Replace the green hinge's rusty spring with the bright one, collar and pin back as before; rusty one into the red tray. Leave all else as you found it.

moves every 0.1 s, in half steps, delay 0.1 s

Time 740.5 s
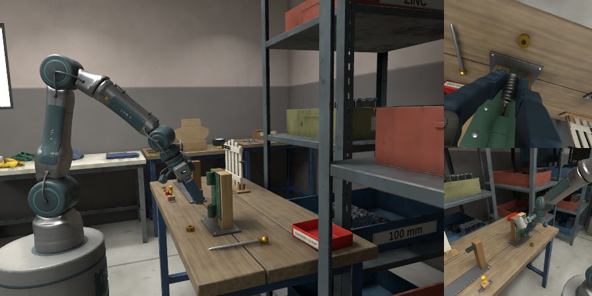C506 R478576515543589514467500594022e374462501

hold
hold
R499496501
R500496503
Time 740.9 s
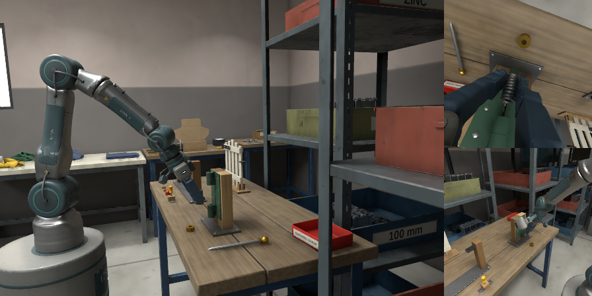C506 R478576515543589515466500594022e374462501

R508496506
R517498509
R527498511
R529500511
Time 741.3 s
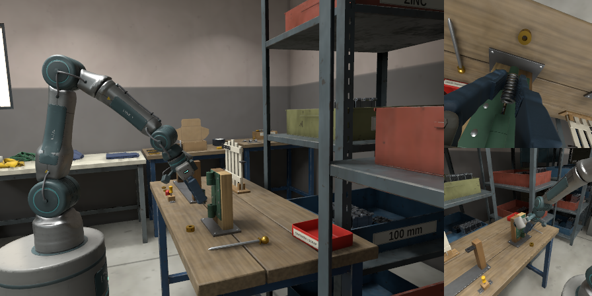C506 R481576516543589515466500594022e375462501

R528498509
R521498508
R511498506
R506500503
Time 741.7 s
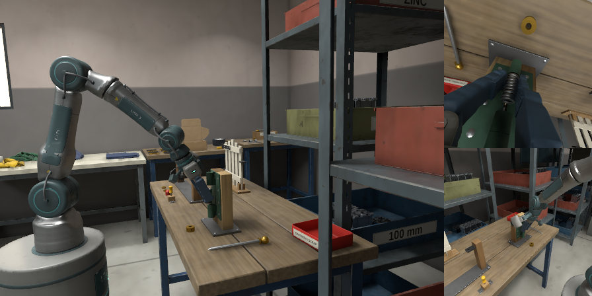C506 R486576518543589515466500594022e381463502

R500502500
R499504499
R497502500
hold
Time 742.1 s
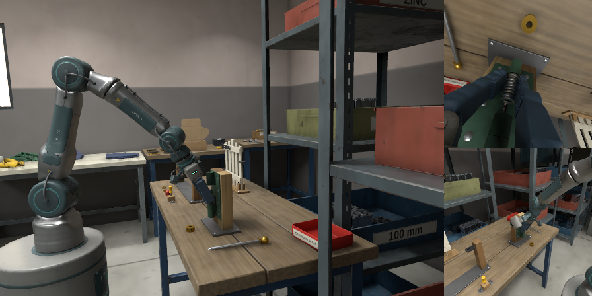C506 R487577518543589515466500594022e382464502

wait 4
R499498501
hold
hold
hold
R497498500500500500520
hold
hold
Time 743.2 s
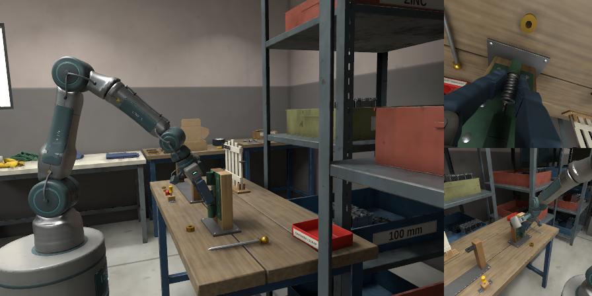C506 R487577518543589515466500594022e382464502

hold
hold
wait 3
R490496501500500500504
R480496499
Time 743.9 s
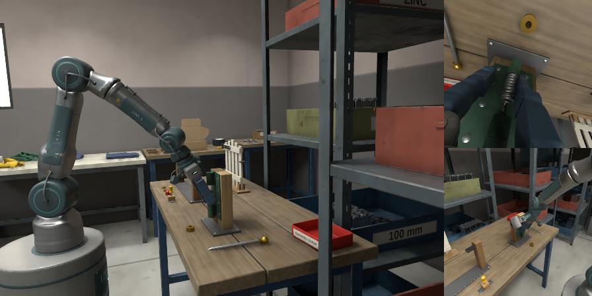C506 R487577518543589515466500594042e382464502

R469494496
R462494492
R458492487499504501500
R457496486498506504500
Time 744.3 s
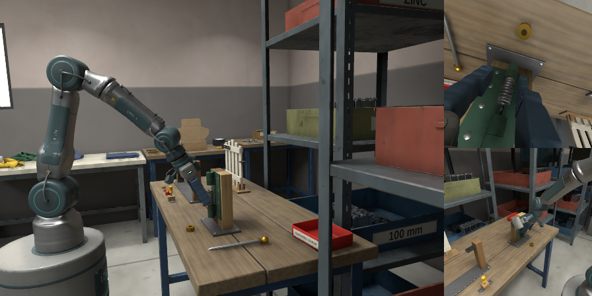C506 R483577518543589515466500594046e377463502

R466500490500512508500
R478506494500520511500
R480518496498524515500
R476530495497526517500
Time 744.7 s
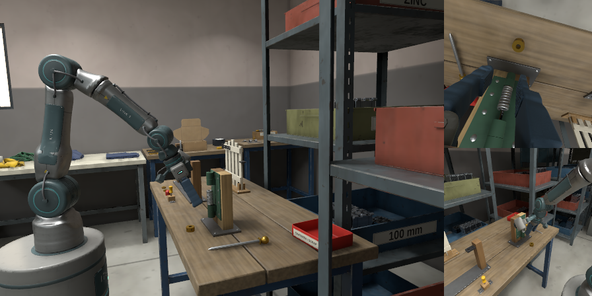C506 R475577515540591511475499597046e373462501

R469546496497526517500
R466558496498526515500
R468554497498522513500
R475538496498516510500
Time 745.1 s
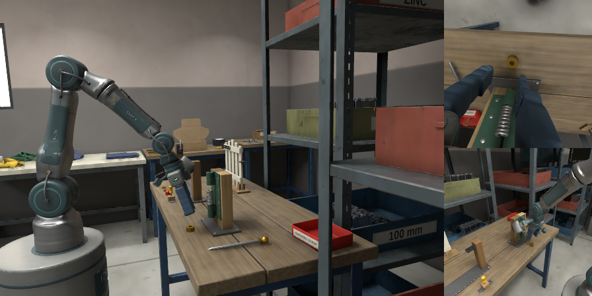C506 R469586515530595503493499600046e378463503

R483518499500510506500
hold
R497498500500500500500
hold
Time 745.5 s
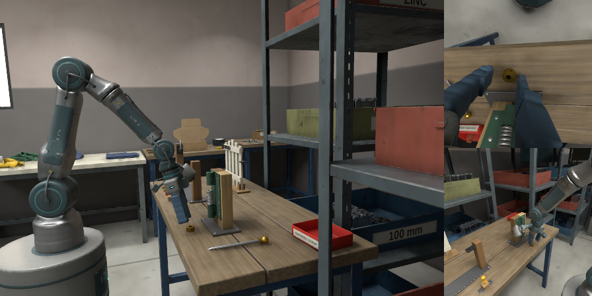C506 R466592514526597500501500600046e381464504

hold
R504516499
R509534497
R512542495
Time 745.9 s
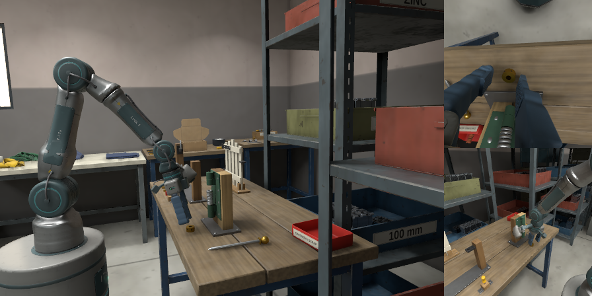C506 R467594514526597500501500600046e382464504

R510532493
R506516495
R500504497
hold
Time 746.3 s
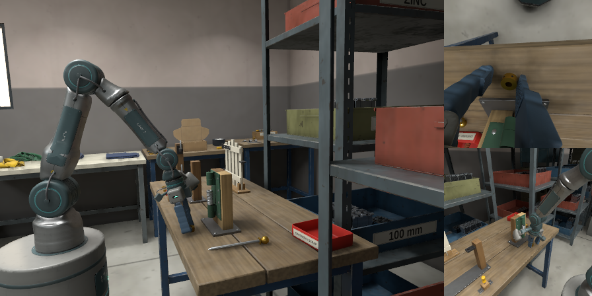C506 R469600513526597500501500600046e389466504

hold
R499498499500500500480
hold
hold
hold
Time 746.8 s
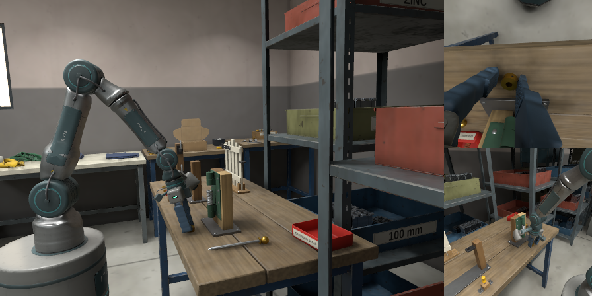C506 R469600513526597500501500600029e389466504

R499498501500500500495
hold
hold
hold
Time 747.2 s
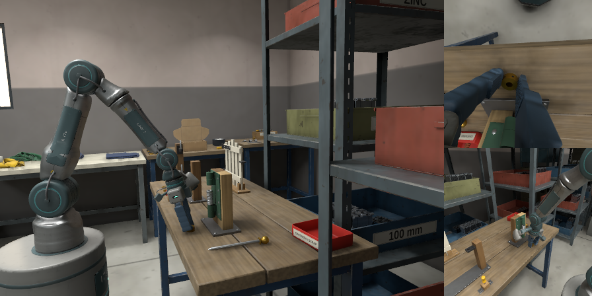C506 R469600513526597500501500600029e390466504

R499480499499498499500
R500458500499496499500
R506432503500488500500
R514418506500480500500
R525406507500472500500
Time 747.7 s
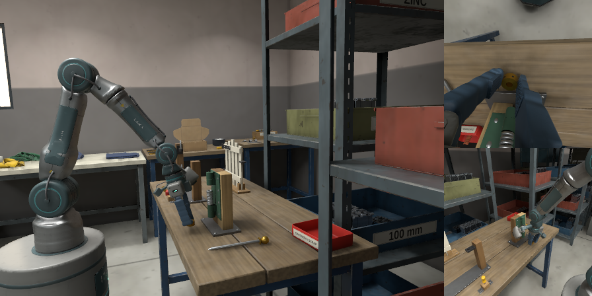C506 R469593513526597500497501600029e384464504

R532402508500468500500
R532406508500470500500
R527418508500474500500
R520438506500480500500
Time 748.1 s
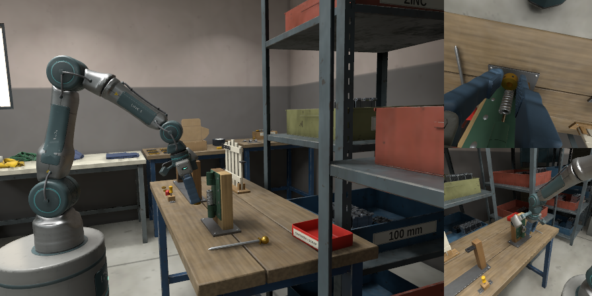C506 R475574515525597506476500597029e377463502

R511458503500488500500
R504480502500494500500
hold
hold
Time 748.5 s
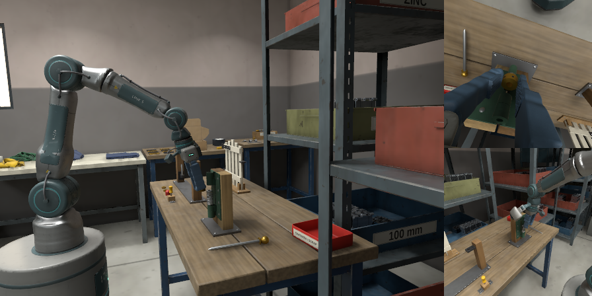C506 R478565516524597508467500594029e376463502

hold
hold
R501498501
R507498504
R517498506
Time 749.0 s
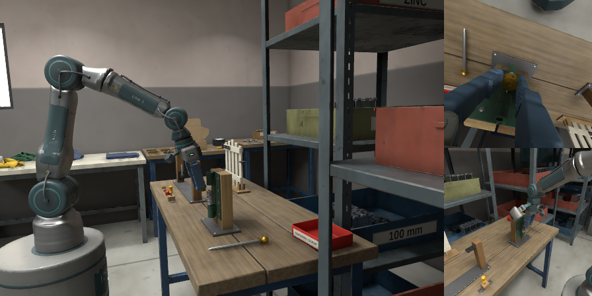C506 R479565516524597509466500594029e376463502

R522496509
R525496509
R524498508
R517498506
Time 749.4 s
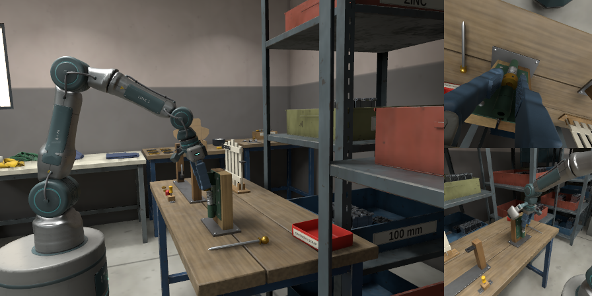C506 R483565518524597508466500594029e381463503

R508498503
R501500501
R500504500
hold
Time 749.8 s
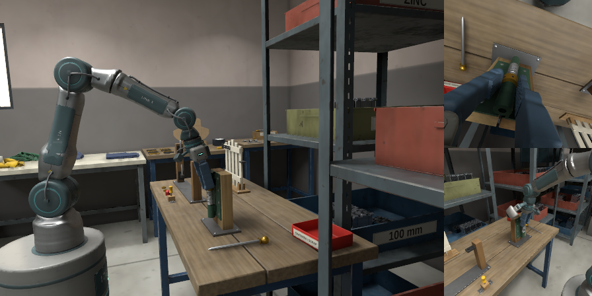C506 R485565519524597509466500594029e383464503

hold
R497498500
hold
R497498500500500500513
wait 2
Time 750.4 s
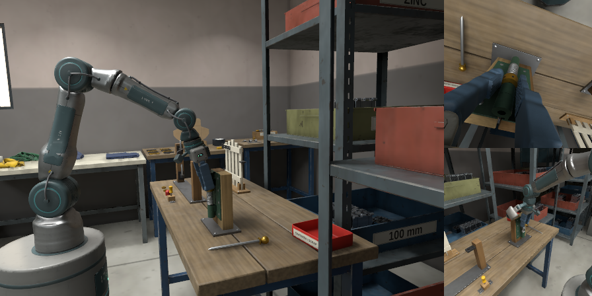C506 R485566519525597509466500594031e383464503

hold
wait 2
R492496500
R482496498
R470494495
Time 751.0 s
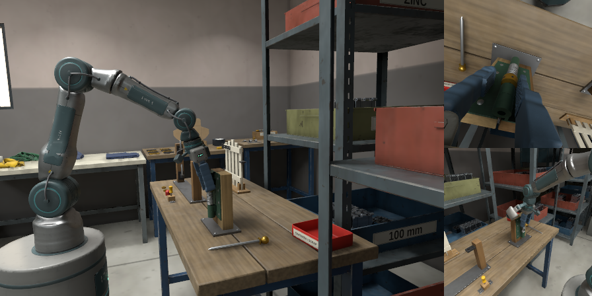C506 R485566519524597509466500594042e383464503

R462496492
R452494487500502503500
R447492481498502507500
R459490470495506513500
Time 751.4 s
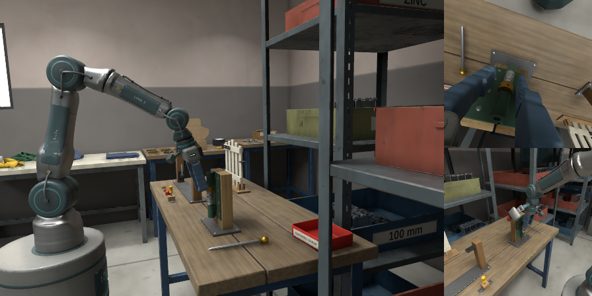C506 R478565517524597509467500594042e377463502

R480488461495508518500
R513488447495510521500
R540488435494508520500
R563492427494508517500
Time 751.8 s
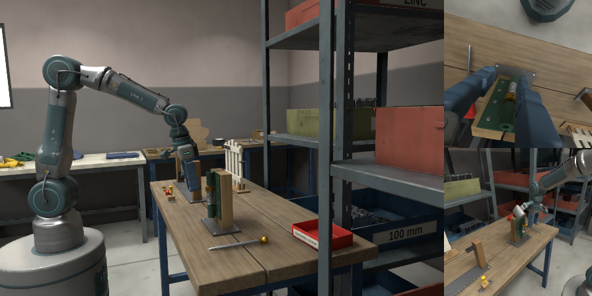C506 R474563510514599505471499596042e377463501

R578496428495506513500
R586500431497504508500
R590506435497504506500
R591512442497502506500
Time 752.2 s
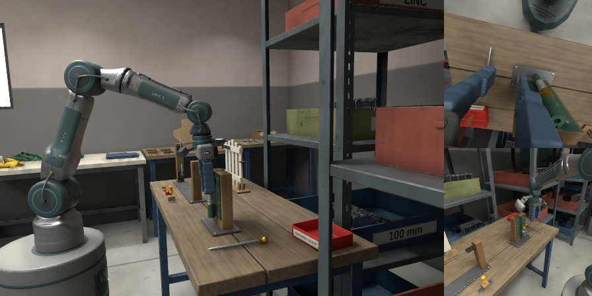C506 R489562495504600502476499597042e396468498

R592522447497502503500
R595532455
R593542462497502500500
R589556478
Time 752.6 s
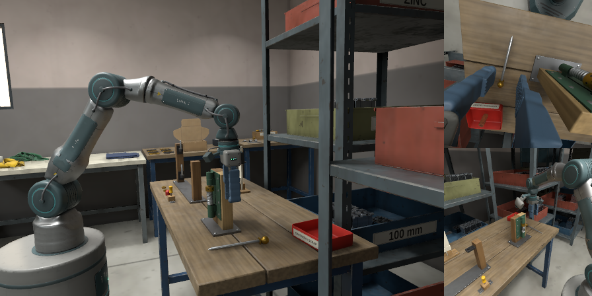C506 R509567484501600501477500597042e416479493

R581570490
R565576505
R549576514
R529560519
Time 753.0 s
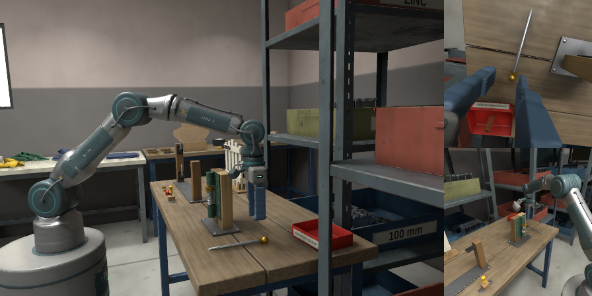C506 R526581481500600500478500598042e433494491

R515538516
R504514510
R500504506500500500500
hold
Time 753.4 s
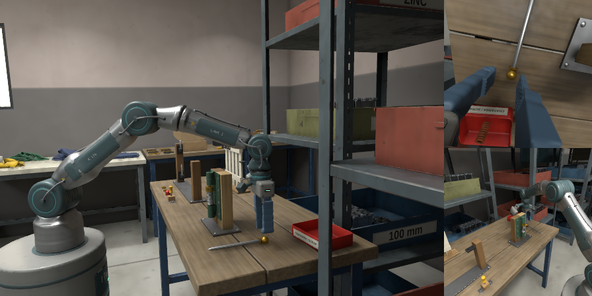C506 R530590484500600500478501597042e438500492

R499498501
hold
hold
R501514501
R503530500
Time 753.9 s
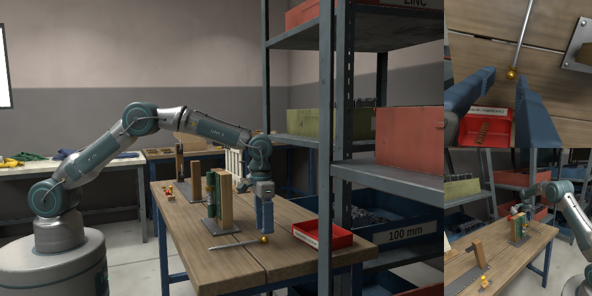C506 R530590484500600500478500597042e438500492

R503540500
R501534499
R501528499
R500520497
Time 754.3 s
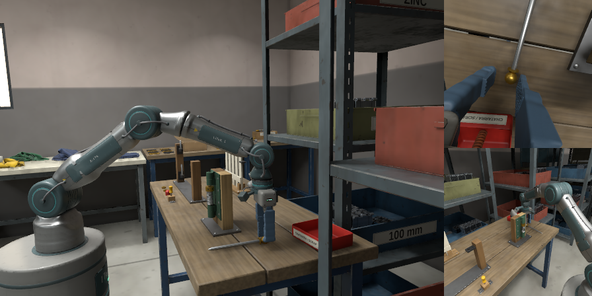C506 R531598484500600500478500597042e441503492

R499512499
hold
hold
hold
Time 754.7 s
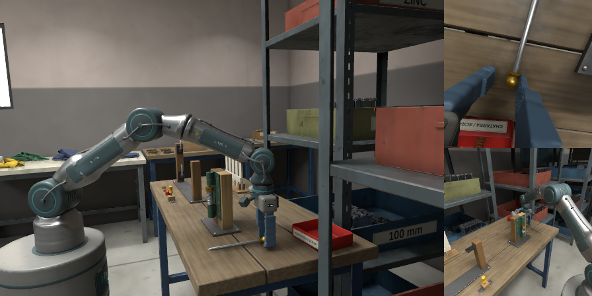C506 R531601483500600500478500597042e441505491

hold
R497498503
hold
hold
R497498503500500500479
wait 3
R497498503500500500497
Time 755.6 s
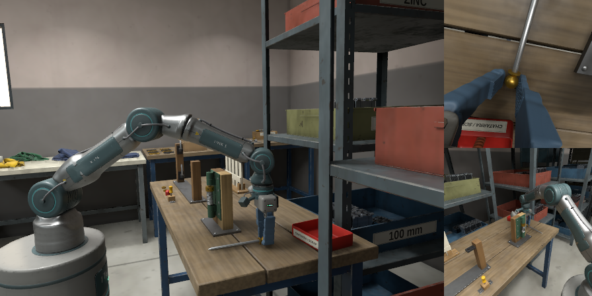C506 R531601483500600500478500597022e441505492

hold
hold
hold
R494476500498500504500
R490454498498500510500
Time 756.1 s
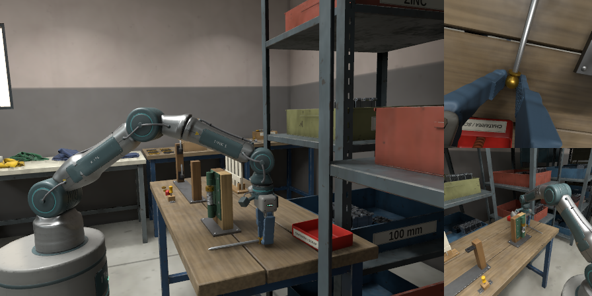C506 R531601483500600500478500597022e441505492

R485436498497500514500
R480436496495500515500
R477438496495500515500
R475440496497500514500
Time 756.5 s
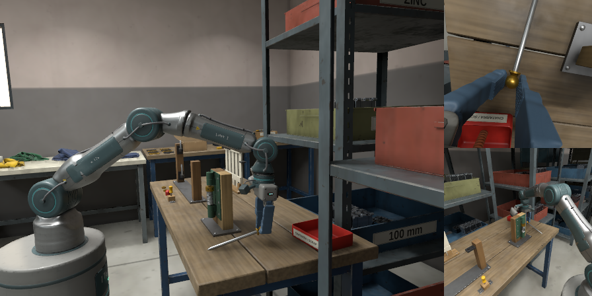C506 R529591483492600498478500597023e441505492

R470442495498500515500
R465442495497500517500
R461446493495500515500
R461450493497500514500
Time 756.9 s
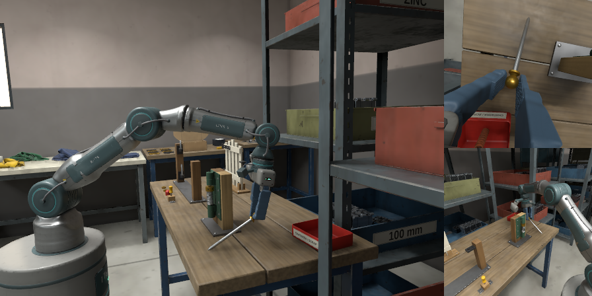C506 R524579481482598496478500597023e441504492

R461456493497500514500
R466464493497500511500
R477478496498500507500
hold
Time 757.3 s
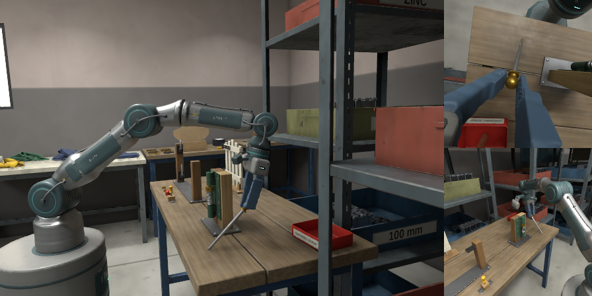C506 R517571480473596493477500597023e439501492

hold
hold
R497498503500500500490
hold
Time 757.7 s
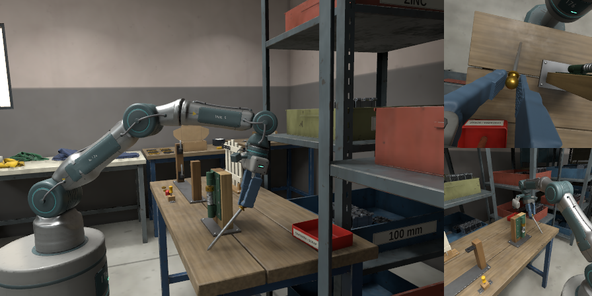C506 R515570479472596493478500597022e439501492

hold
hold
hold
hold
R497476503500498494500
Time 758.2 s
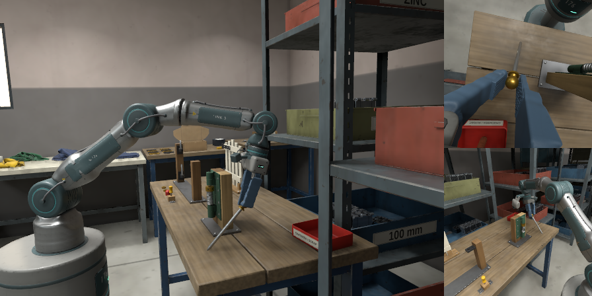C506 R515570480471596494478500597022e439501492

R497452506502498490500
R488420514503498483500
R481406521506498480500
R475394529506496478500
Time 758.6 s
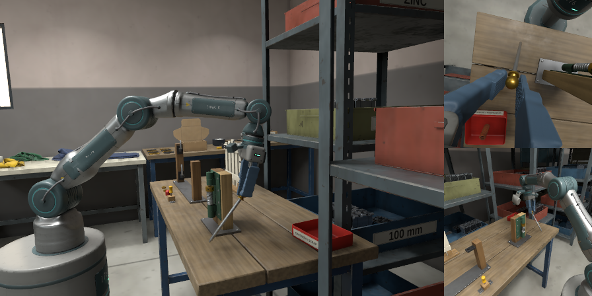C506 R515560481480598495476500597022e434496492

R472392534506496480500
R469394540506496480500
R466396543506498480500
R463398545506498478500
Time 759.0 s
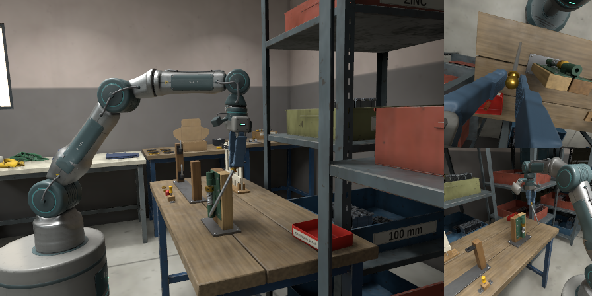C506 R509539488494600500474499596022e420482495

R461398550506498478500
R459402552506496478500
R457406557508496476500
R452414563511496473500
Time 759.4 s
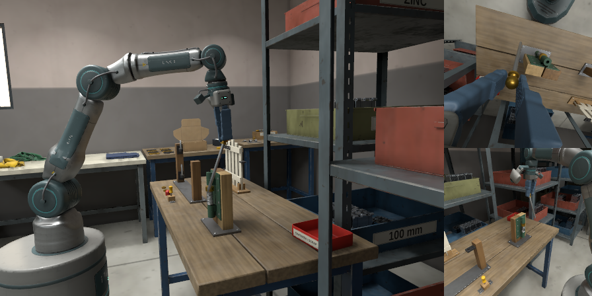C506 R502519498511599504472499596022e403471498

R451422570511496471500
R449442572510496469500
R452462572510494469500
R463484557508496473500
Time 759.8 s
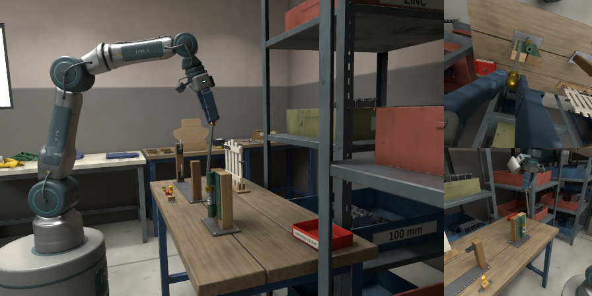C506 R492506512531594512469498595022e382464501

R476496539506498480500
R489502518505498490500
R497500506
hold
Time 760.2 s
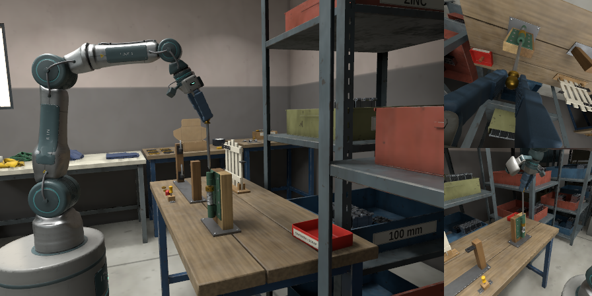C506 R488505519541590516467499594022e368461501

R497496500
hold
hold
hold
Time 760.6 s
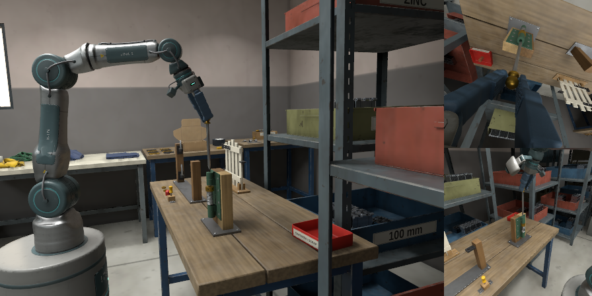C506 R488505519541590516466498594022e368461501

hold
hold
hold
R497496497
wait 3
R497498500
R497502500
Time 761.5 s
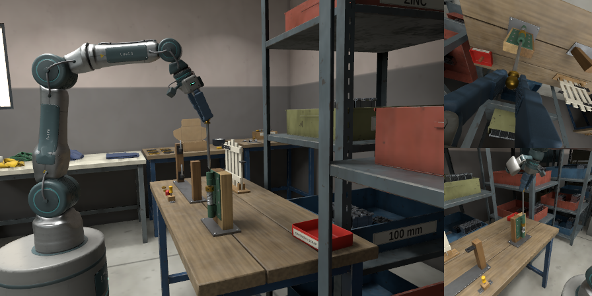C506 R488505519541590516466498594022e368461501

R499506499
R499508499
R499508499
R497508500
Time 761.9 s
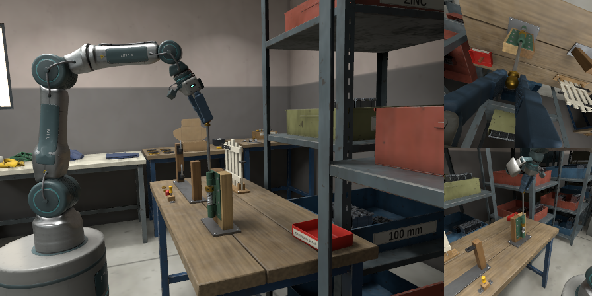C506 R488507519541590516466498594022e367461501

R497510500
R497510500
R497508500
hold
